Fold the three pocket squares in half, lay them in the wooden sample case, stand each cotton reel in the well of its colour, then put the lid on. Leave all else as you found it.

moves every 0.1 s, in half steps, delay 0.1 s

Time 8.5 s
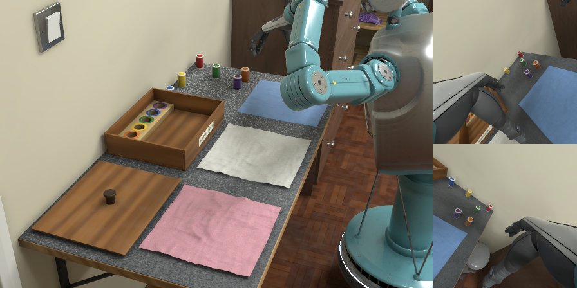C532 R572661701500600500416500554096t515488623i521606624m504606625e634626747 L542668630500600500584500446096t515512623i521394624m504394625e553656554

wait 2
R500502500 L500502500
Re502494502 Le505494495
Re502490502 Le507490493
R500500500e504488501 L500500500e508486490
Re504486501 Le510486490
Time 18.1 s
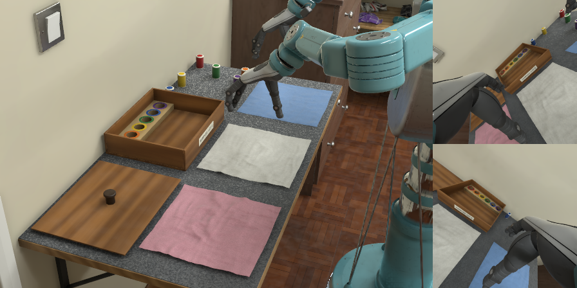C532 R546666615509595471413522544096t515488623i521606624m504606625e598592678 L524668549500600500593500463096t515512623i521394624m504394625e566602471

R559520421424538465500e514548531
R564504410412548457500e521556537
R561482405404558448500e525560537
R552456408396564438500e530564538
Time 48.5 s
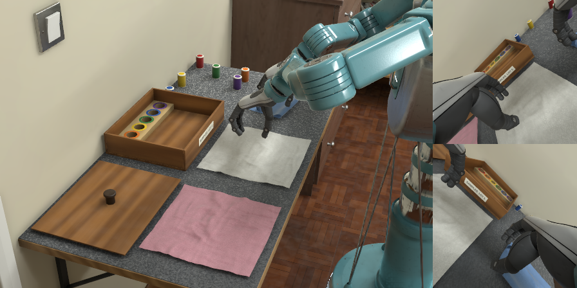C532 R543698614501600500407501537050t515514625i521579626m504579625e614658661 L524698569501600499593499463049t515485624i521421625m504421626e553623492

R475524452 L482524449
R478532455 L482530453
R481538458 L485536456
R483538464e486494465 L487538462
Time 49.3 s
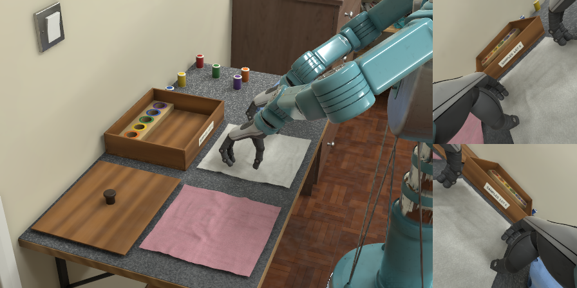C532 R536710599501600500407501537050t515514625i521579626m504579625e606655646 L518710554501600499593498463049t515485624i521421625m504421626e558624484

hold
hold
R500502500 L500502500
R500510500 L500510500
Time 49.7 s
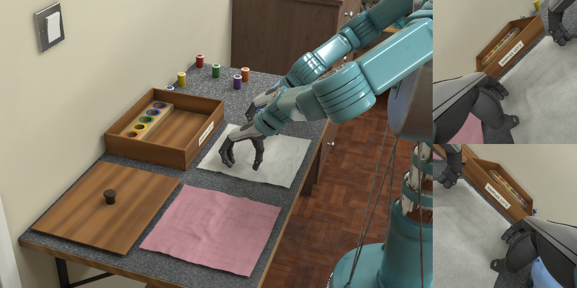C532 R536711599501600500407501537050t515514625i521579626m504579625e606655646 L518710554501600499593499463049t515485624i521421625m504421626e558624484

R500516500 L500518500
R500518500 L500518500
R500516500 L502516499
R500514500 L500514500
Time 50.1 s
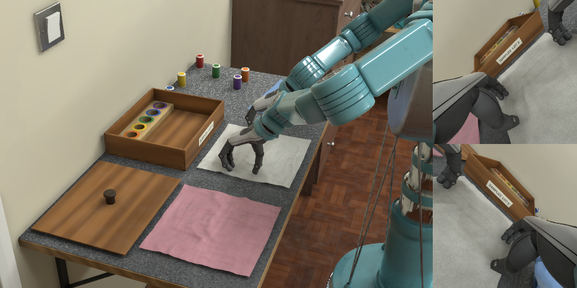C532 R536713599501600500407501537050t515514625i521579625m504579625e607655645 L518713554501600499593499463049t515485624i521421625m504421626e558626485

R502514499 L500512500
R502512499 L502512499i500499500
R502510499 L502510499
R502508499i501501500 Li500498500m500498500
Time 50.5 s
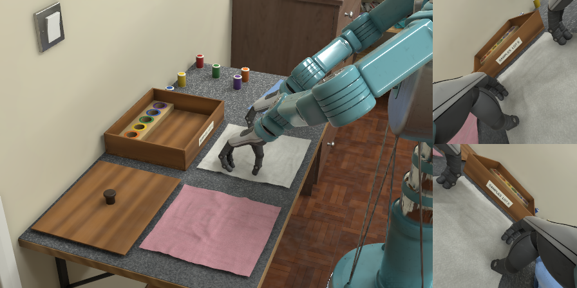C532 R536713599500600500407500537050t515514625i521579625m504579625e607656645 L518714554500600500593500464049t515486624i521422625m504421625e558626485

L502508499
Rt501500500 Li500497500
Ri501502500 Lm500498501
hold
Li500497501
Rt501503500i500498500m500498501 Lt500497500i500501501m500501501
Rt500505500i500495500m500496500 Lt500495500i500504500m500504500
R500506500m500495500 Li500505500m500505500
Rt500505500i500495500 Lt500496500i500505500m500505500
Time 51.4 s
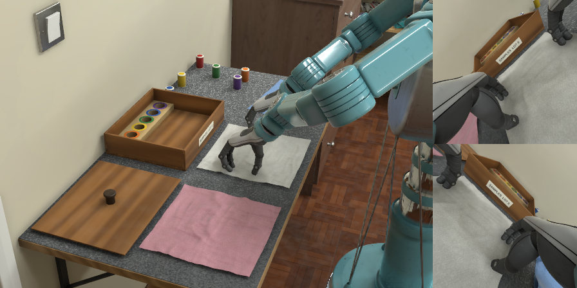C532 R535713599500600500407500537047t515516625i521577625m504578625e607656645 L518714554500600500593500463044t515483624i521423625m504423625e558626485

Rt500505500i500495500m500495500 L504506499t500496500i500505500m500505500
Rm500495500 Lt500496500i500505500m500505500
R503508501t500505500i500495500 L504508499t500496500i500506500m500505500
Rt500505500i500495500m500495500 Lt500496500i500506500m500505500
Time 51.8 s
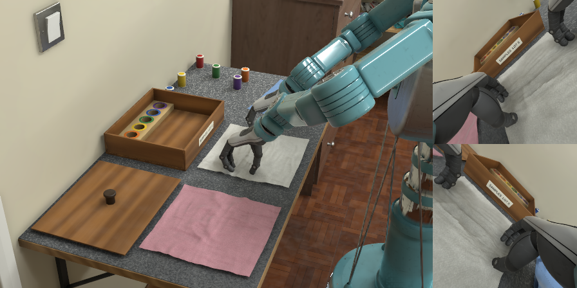C532 R535713599500600500407500537038t515519625i521573625m504572625e607656645 L518713554500600500593500464035t515478624i521425626m504430625e558626485

R503506501499500498500t500506500i500495500m500495500 Lt500496500i500506500m500505500
Rt500506500i500494500 L505510496t500496500i500507499m500505500
R503508501t500506499i500494499m500495500 Lt500496500i500508499m500505500
Rt500506499i500493499m500495500 Lt500496500m500505500
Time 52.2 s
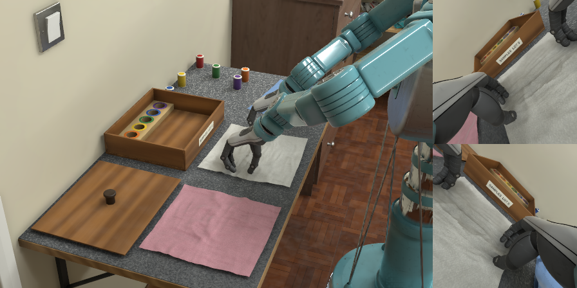C532 R535713599500600500407500537030t515524625i522571626m504567625e607656645 L518713554500600500593500463028t515474624i521428626m504435625e558626485

Rt500506499 L506508498t500495500m500505500
Ri499495500m500495500 Lt500495500i500506500m500505500
Rt500504500i499496500m500495500 Lt500495500m500505500
Rt500503500i500495500m500495500 Lt500494500i500506500m500505500
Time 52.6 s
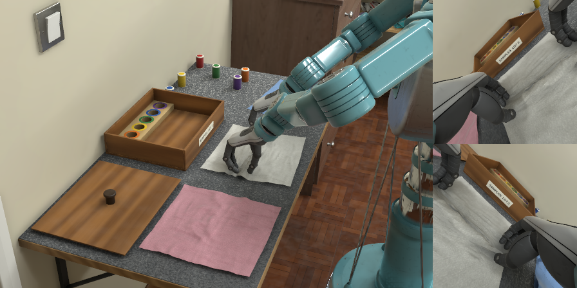C532 R535713599500600500407500537019t515530624i521566625m504562625e607656645 L518713554501600500593499464019t515471625i521433626m504441625e558626485

Rt500503500i500494500m500495500 Lt500495500i500507500m500505500
Rt500504500i500496500m500495500 Lt500495500i500507500m500505500
Ri500499499m500495500 Lt500494500i500508499m500505500
Rt500504500m500495500 Lt500494500i500505499m500505500
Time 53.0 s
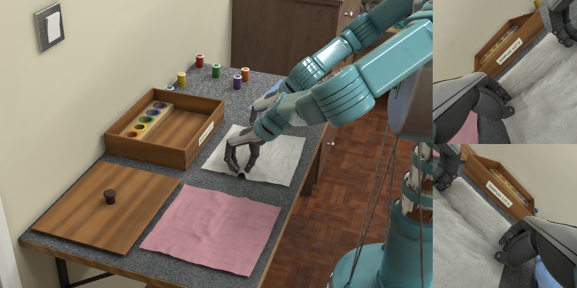C532 R535713599500600500407500537010t515534624i521564626m504555625e607656645 L518713554500600500593500464006t516464625i521438627m504448625e558626485

Rt500504500m500495500 L505508496t500494500m500505500
Rt500504500m500495500 Lt500494500m500504500
Rt500504500i500501500m500495500 Lt500493499
Rt500505500m500499500 Lt499493499m500502499
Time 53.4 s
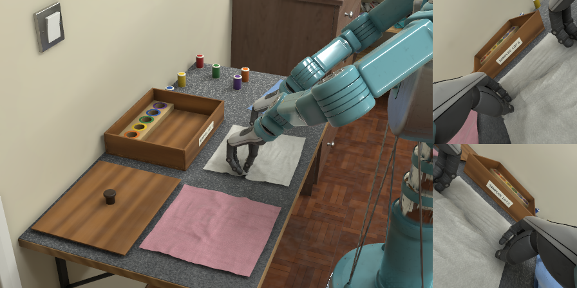C532 R535713599500600500407501537006t515536625i521564625m504551626e607656645 L518713554501600500593499463000t516460626i521440626m504451626e558626485

Rt500506499 L503510497t500494498i500504499m501504499
Rt500507499 Lt500488495i500508497m501506497
Rt500507497i499497499m501495498 L503508497t501483493i499511496m501508496
Rt501512495i499493498m501493497 Lt501482493
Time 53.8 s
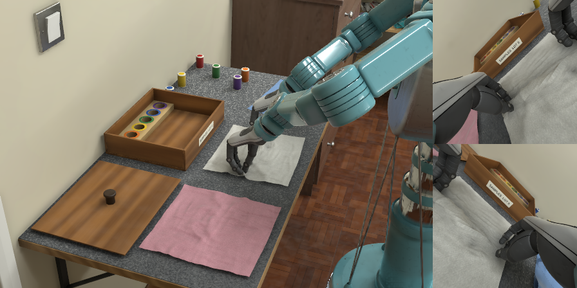C532 R536713599501600500407501536005t515538625i521565625m504551626e607656645 L518713554501600500593499463000t516458625i521444625m504451626e558626485

Rt502517493i499490497m501491496
R500506500 L503508497
R502504499t500509497i500496499
R502504499m500497499 L503510497
